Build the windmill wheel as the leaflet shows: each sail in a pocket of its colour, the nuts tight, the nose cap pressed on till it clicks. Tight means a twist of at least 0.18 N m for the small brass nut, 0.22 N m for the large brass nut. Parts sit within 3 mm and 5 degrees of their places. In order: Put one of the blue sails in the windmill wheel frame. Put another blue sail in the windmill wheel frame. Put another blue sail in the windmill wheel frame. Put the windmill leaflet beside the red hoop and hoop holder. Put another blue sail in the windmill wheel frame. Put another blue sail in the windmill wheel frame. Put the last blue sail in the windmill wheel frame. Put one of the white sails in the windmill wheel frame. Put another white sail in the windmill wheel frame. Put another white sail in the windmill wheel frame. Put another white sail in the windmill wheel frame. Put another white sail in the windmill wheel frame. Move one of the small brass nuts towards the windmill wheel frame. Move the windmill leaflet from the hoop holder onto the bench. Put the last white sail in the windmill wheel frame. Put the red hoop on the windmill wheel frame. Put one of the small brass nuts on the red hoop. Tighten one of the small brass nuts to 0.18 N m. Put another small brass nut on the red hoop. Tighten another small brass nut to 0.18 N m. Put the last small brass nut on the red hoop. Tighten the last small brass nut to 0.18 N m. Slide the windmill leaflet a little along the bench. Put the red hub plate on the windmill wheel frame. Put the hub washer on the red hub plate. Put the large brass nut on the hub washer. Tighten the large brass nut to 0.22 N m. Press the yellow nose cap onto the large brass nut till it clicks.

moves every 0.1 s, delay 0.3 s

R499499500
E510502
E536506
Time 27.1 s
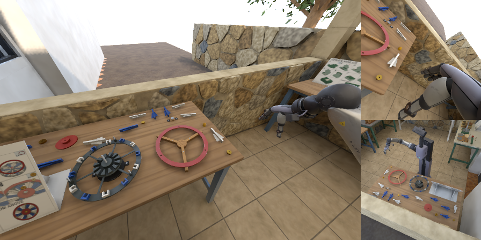C540 R583583337500600500487500599080t513490603i518589604m503590605r489590602e603577252 E493540

E570511
E600516
E614519
E607518
E579513
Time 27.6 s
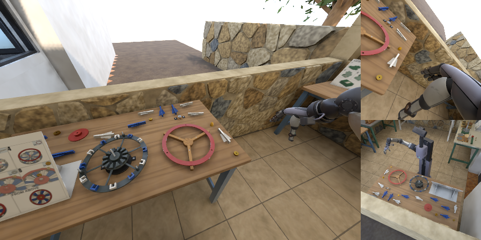C542 R600582322500600500503500600080t513490603i518589604m503590605r489590602e605576235 E502541

hold
hold
hold
hold
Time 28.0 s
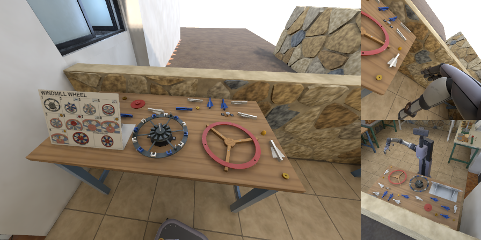C545 R629581272500600500544500590080t513490603i518589604m503590605r489590602e598575190 E526545

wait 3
R499502500
R499509500e500510500
R499518500e500519500
R499525501e500526500
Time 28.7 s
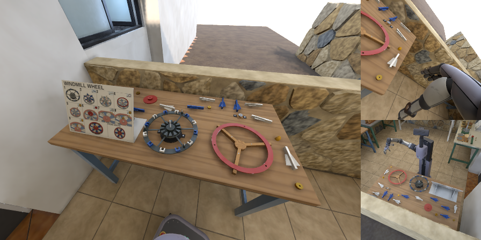C546 R630581267500600500547500588080t513490603i518589604m503590605r489590602e597575186 E529546

R499526501e500527500
R499521501e500523500
R498513500
hold
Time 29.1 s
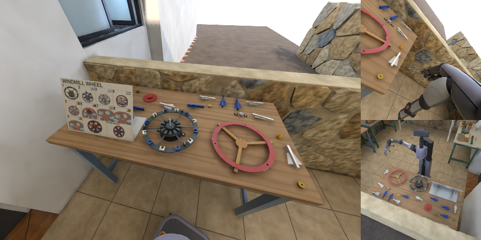C546 R630581266500600500547500588080t513490603i518589604m503590605r489590602e597575186 E529546

hold
hold
hold
R500500501 E493500
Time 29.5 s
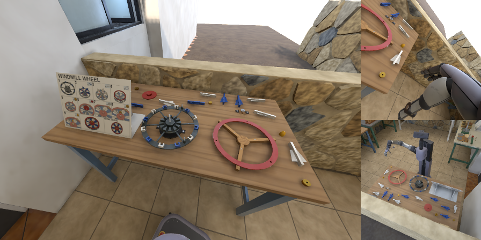C546 R630581266500600500547500588080t513490603i518589604m503590605r489590602e597575186 E529546

E470500
E437500
E402500
E375500
E361500
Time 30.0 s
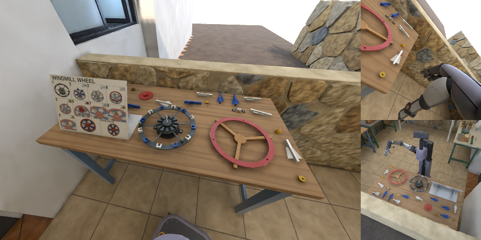C546 R628581274500600500542500591080t513490603i518589604m503590605r489590602e599575192 E525546

E363500
E380500
E410500
hold
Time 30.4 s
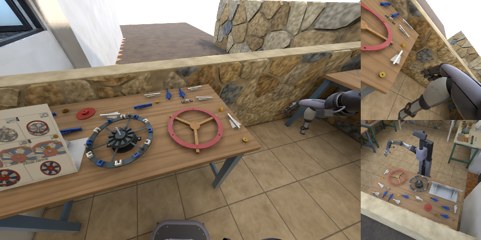C546 R590581332500600500493500600080t513490603i518589604m503590605r489590602e604575246 E497546

hold
hold
hold
hold
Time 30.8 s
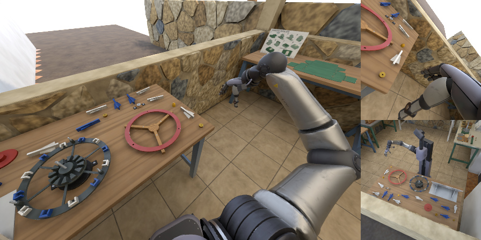C546 R545581360500600500457500590080t513490603i518589604m503590605r489590602e590575285 E475546

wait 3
Rr500497501
Ri501500500m501500500r500480499
Ri502500500r501451484
Rm502500500r502449462
Rr502467457
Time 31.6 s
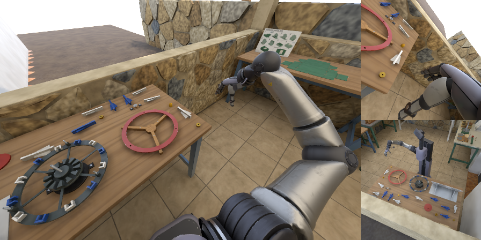C546 R544581360500600500456500590080t513490603i518589604m503590605r489584603e589575286 E474546

hold
Rr500500487
Rr500501495
hold
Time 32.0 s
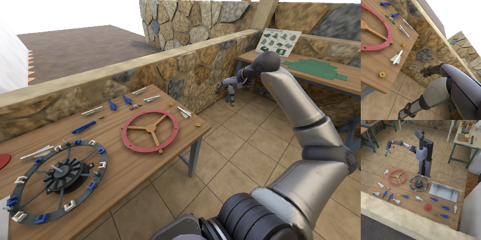C546 R544581360500600500456500590080t513490603i520589604m505590605r491533561e589575286 E474546

R498500500500501500500
R496502503500504501500
R493505508500508502500
R490508513501512503500
R486511518501516505500
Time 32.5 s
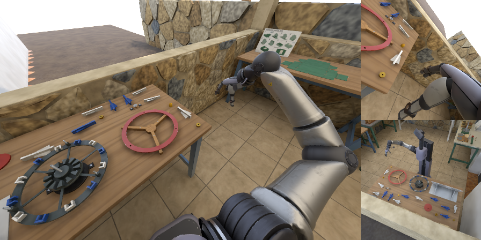C546 R544581360500600500457500590080t513489603i520589604m505590605r491534556e589575286 E474546

R483514521502519507500
R479517525504521509500
R472518533508522510500
R464518542513520511500
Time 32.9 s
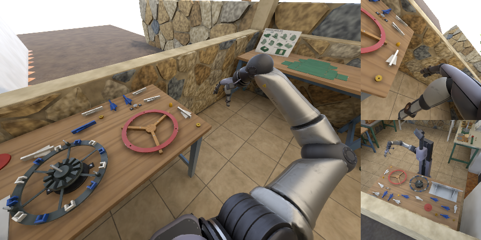C546 R540584365496600501470498595080t513489603i520589604m505590605r491534556e588573288 E474546

R455518546518516513500e483481519
R447519544520511515500e481481520
R442521536520504518500e479478519
R437525525517497520500e477478519
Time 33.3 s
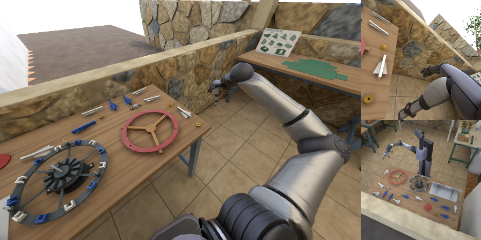C546 R531590377486598512494487599080t513489603i520589604m505590605r491534556e584569293 E474546

R436528513512489520500e476479518
R444523504511479512500e475475515
R459514500512470501500e476471510
R478506496514465491500e478466504
